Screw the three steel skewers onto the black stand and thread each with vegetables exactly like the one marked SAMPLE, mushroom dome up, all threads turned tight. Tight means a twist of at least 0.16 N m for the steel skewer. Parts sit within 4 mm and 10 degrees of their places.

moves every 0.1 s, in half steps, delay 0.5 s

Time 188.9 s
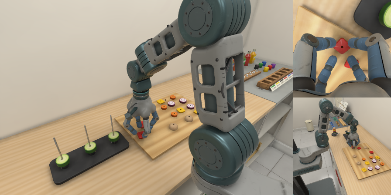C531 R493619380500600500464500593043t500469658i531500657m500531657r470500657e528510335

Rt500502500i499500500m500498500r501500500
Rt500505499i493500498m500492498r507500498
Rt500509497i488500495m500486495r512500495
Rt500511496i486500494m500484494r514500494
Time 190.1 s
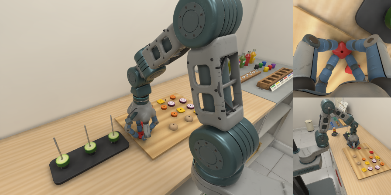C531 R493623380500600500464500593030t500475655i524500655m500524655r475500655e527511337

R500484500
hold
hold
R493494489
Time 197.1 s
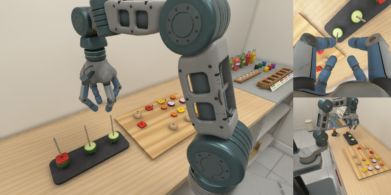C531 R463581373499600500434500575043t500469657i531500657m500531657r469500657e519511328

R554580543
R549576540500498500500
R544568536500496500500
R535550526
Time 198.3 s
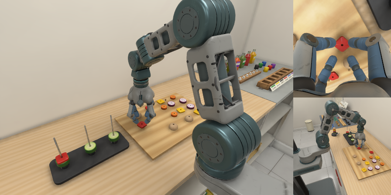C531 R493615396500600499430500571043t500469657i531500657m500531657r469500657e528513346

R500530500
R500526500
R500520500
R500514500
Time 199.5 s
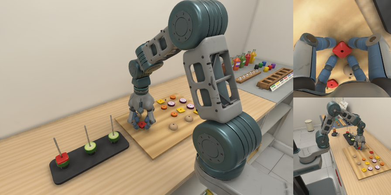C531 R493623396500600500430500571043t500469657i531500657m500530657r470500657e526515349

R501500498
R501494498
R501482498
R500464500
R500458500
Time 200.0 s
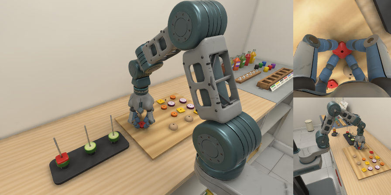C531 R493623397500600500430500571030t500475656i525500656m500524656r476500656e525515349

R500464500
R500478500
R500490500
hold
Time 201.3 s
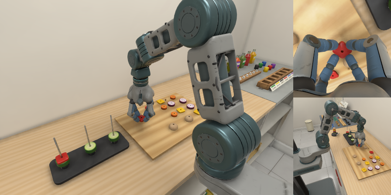C531 R492613396500600500430500571030t500475656i525500656m500524656r476500656e528513344

R440432450500506500500
R433446443500506500500
R427460439498506499500
R421482437498506499500
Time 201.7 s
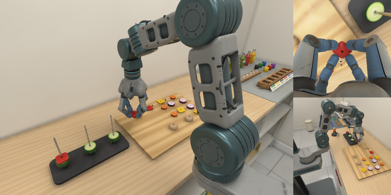C531 R484601389500600500432500573030t500475656i525500656m500524656r476500656e527511337

R421500437500508500500
R423510437500508500500i487499495r513499494
R432514443500506500500i487499495r513499494
R451514459i487499495r513499494
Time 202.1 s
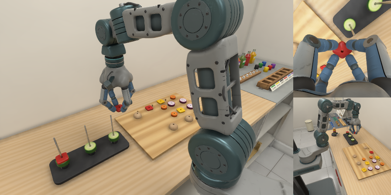C531 R471587378500600501435499576030t500475656i525500656m500524656r476500656e524510330

R469510474499502502500i487499494r513499494
R487504489i487499494r513499494
Ri487498494m501487495r513498494
Ri487498494m501487495r513498494
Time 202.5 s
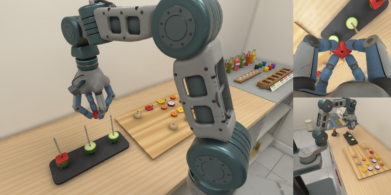C531 R454585364500600500439500580030t500475656i525500656m500524656r476500656e514512326

Ri487498494m501487495r513498494
R500502500i487498494r513498494
R500508500i487498494r513498494
R500516500i487498494m501487494r513498494
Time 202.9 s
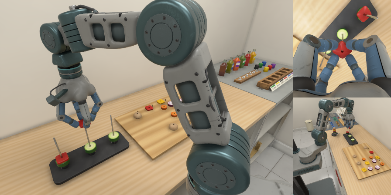C531 R446588358500600500441500581030t500475656i525500657m500524656r476500656e509514324

R500524500i487498494m501487494r513498494
R500532500i487498494m501487494r513498494
R500554500i487498494m501487494r513498494
R500574500i487498494m501487494r513498494
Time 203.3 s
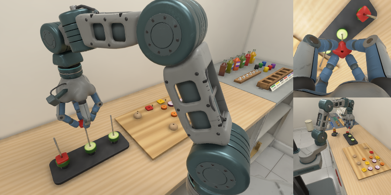C531 R446588358500600500441500581030t500475656i525500656m500524657r476500656e510514324

R500582500i487498494m501487494r513498494
R500576500i487498494m501487494r513498494
R501558498i487498494m501487494r513498494
R503536499t500505499i490498496m501490496r510498496
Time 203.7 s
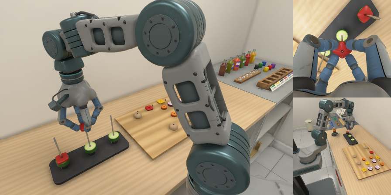C531 R446593358500600500441500581030t500475656i525500656m500524657r476500656e509514324

R502516501t500502500i497499499m500497499r503499499
Rt500499500i501500500m500501500r499500500
Rt500497499i503500500m500503500r497500500
Ri503500500m500503500r497500500
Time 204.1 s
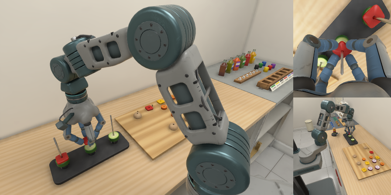C531 R446609358500600500441501581030t500475656i525500656m500524657r476500656e505517326

Rt500498500
R500500500m500502500
Rt500498501i502500500m500503500r497500500
Rt500498501i503500500m500503500r496500500
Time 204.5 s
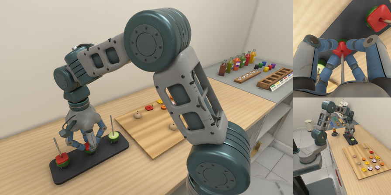C531 R446614358500600500441500581032t500474657i526500657m500525657r475500657e504518327

Rt500498501
Rt500498501m500502501r498500501
Rr499500501
hold
R500498500
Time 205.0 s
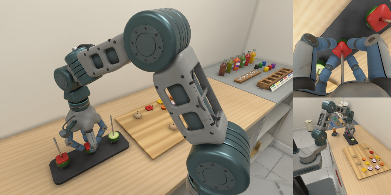C531 R446614358500600500441500581039t500471656i529500657m500529657r472500657e504518327

R500486500
R500468500
R500442500
R500418500
R502408501
R503412503
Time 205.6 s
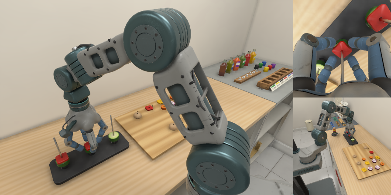C531 R446614358500600500441500581044t500468658i531500657m500532658r468500658e504518327

R512430515501496498500
R524454532501488498500t500501500m500499500r501500500
R541476551500478500500
R550490566500468500500
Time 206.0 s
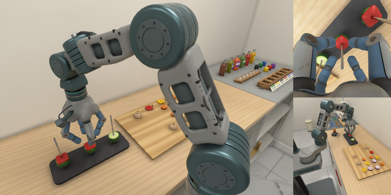C531 R446602358500600500441500581045t500468658i531500657m500532658r468500658e507515325

R558498575500464500500
R561504578498462499500e525500535
R561510578498462499500
R561516578501464498500
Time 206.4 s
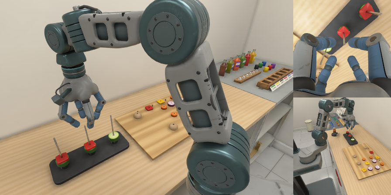C531 R449587361500600501438500578044t500469658i532500657m500532658r468500658e511513325

R562526580503466499500
R562534580500464500500
R561542578500464500500
R560548575500466500500
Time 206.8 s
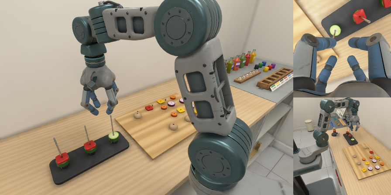C531 R461586376500600500420500560043t500469658i532500657m500531658r469500658e518512332

R558550573502466501500
R558550575502464501500
R560550575502464501500
R558550575502466501500
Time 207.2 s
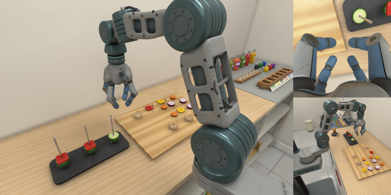C531 R474591393500600500407500536043t500469658i532500657m500531658r469500658e523513342

R555548571501468498500
R550544565501470498500
R538532548502478501500
R524520528502488501500
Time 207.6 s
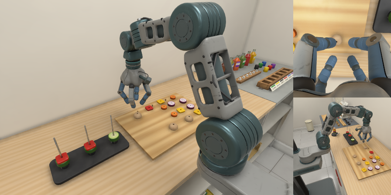C531 R487602410500600500401500510043t500469658i532500657m500531658r469500658e527517354

R510508512502494501500
hold
hold
hold
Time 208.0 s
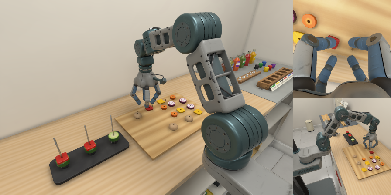C531 R499613425500600499401500485043t500469658i532500657m500531658r469500658e531523366

R498510499500494500500
R498520499500488500500
R500528500500490500500
R500530500500494500500
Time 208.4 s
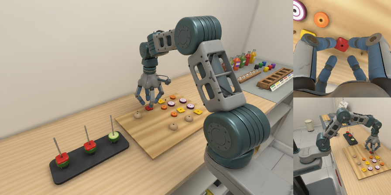C531 R502615429500600500402500479043t500469658i532500657m500531658r469500658e533524369

R500526500
R500520500
R502514501
R503514499
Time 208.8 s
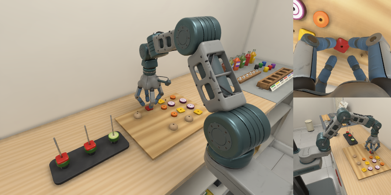C531 R502617429500600500403500475043t500469658i532500657m500531658r469500658e532525370

R501516498t500499500
Rt500510500i489500500m500489500r510500500
hold
Rt500505500m500494500r505500500
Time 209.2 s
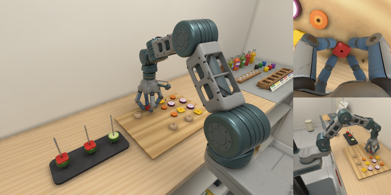C531 R501623429500600500404500472042t500469657i532500657m500531658r469500658e532527371

Ri499500500m500498499r502500499
Rt500504498i494500497m500492497r508500497
Rt500508496i488500494m500487494r514500494
Rt500511495i484500493m500483492r517500492
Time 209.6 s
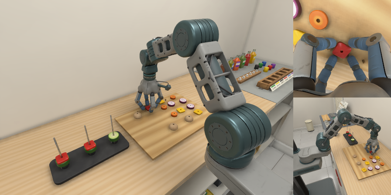C531 R501623429499600501404499472041t500470657i530500657m500531658r470500658e532526371

R503516499m500484493
R503512499i486500494r516500493
R503508499
R503504499
R503496499
R503482499
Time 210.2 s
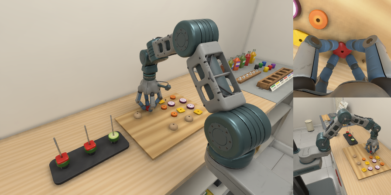C531 R501623429499600501404499472029t500476657i524500657m500525657r476500657e532526371

R500466500
R500460500
R500464500
R500476500
R500490500
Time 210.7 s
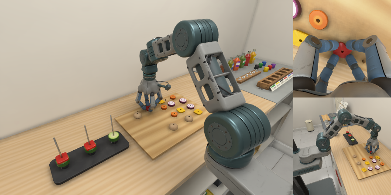C531 R502623429500600500404500472029t500476657i524500657m500525657r476500657e532526371

hold
hold
hold
R493494489
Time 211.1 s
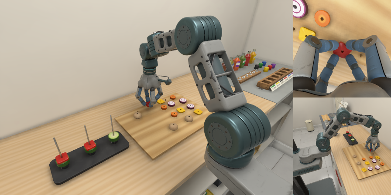C531 R502615429500600500404500472029t500476657i524500657m500525657r476500657e533524369

R486488476
R472476455500498500500
R459464438
R451456424500496500500
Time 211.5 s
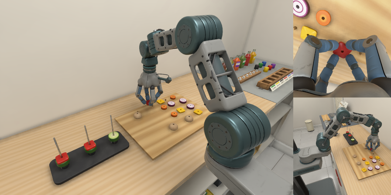C531 R502614429500600500404500472029t500476657i524500657m500525657r476500657e533524369

R449454419
R449454419498496499500
R449456419498496499500
R449456419498496499500
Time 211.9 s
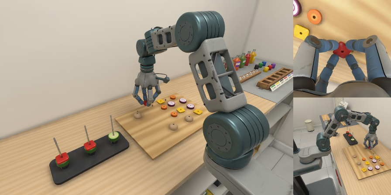C531 R497610422499600500404499472029t500476657i524500657m500525657r476500657e532521365

R449454417498496499500
R448458417500496500500
R448464417500496500500
R449472419498496499500
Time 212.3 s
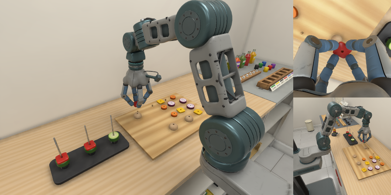C531 R486600405500600500405500469029t500476657i524500657m500525657r476500657e530515352

R452480427498496499500
R465488444
R477494464500498500500
R491500484
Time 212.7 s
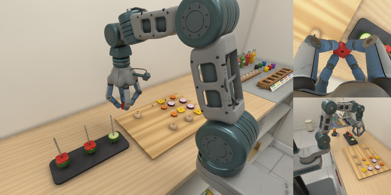C531 R475591387499600501406500467029t500476657i524500657m500525657r476500657e528511340

hold
hold
hold
hold
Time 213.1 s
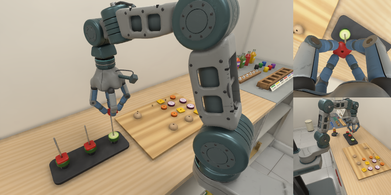C531 R466587373500600500406500465029t500476657i524500657m500525657r476500657e525510333

R499506502
R499516502
R500526500
R500534500
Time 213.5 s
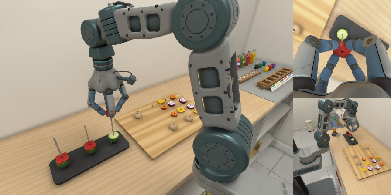C531 R466587372500600500407500464029t500476657i524500657m500525657r476500657e525510332

R500552500
R500572500
R500582500
R500578500
R501558498m501485494
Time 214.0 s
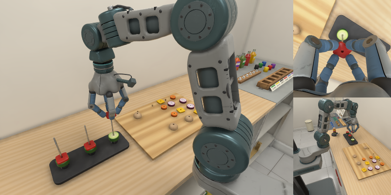C531 R466591372500600500407500464029t500476657i524500657m500525657r476500657e524510332

R501536498t500507497i489500495m501489495r511500495
R500516500t500502500i496500499m500496499r504500499
Rt500499500i501500500m500501500r499500500
Rt500497500i503500500m500503500r497500500
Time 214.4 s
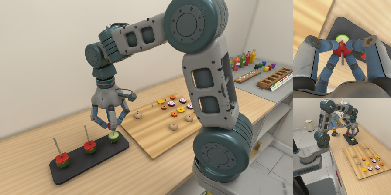C531 R465605372500600500407500464029t500476657i524500657m500525657r476500657e521512335

Rt500495500i505500500m500505500r495500500
Rt500494500i506500500m500506500r494500500
Rm500504500
hold
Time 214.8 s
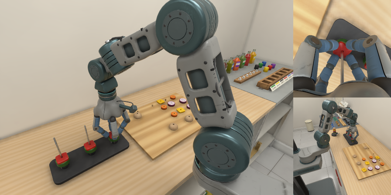C531 R465614372500600500407500464030t500476657i525500657m500525657r476500657e518514337

Ri501500500
hold
hold
R500486500
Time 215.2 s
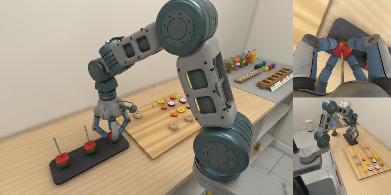C531 R465614372500600500407500464040t500471657i529500657m500530657r471500657e518514337

R500468500
R502442501
R503420499e519486477
R500406500
R501406503
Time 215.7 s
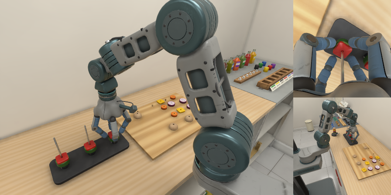C531 R465614372500600500407500464044t500468657i532500657m500532657r468500658e518514337

R513428516498502499500
R529456530498504499500t500499500i501500500m500501500r499500500
R548486548499506497500
R562508563500508500500
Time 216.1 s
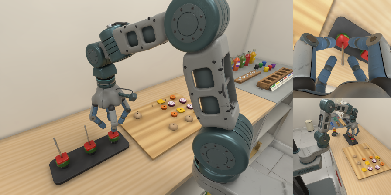C531 R466600372499600500407500464044t500468657i532500657m500532657r468500658e522511334

R572524571500512500500
R573530574500512500500
R572534571500512500500
R570536571500512500500
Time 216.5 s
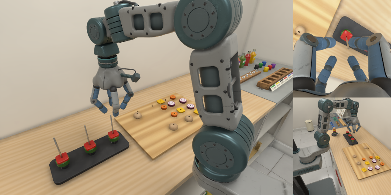C531 R470586376500600500406500466045t500468657i532500657m500532657r468500658e526510332

R572536571500512500500
R572536571501510498500
R572534571503510499500
R570534571502512501500
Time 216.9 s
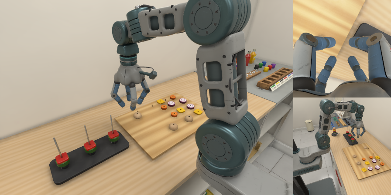C531 R485591391500600500404500474046t500468657i533500657m500533658r467500658e532510339

R570536571502512501500
R572536571500512500500
R570536571500510500500
R570536571502510501500
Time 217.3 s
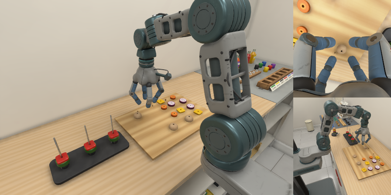C531 R500599407500600499402500482046t500467657i533500657m500533658r467500658e536511348

R567534567503510499500
R561530559501510498500
R545522544500508500500
R528514527502506501500
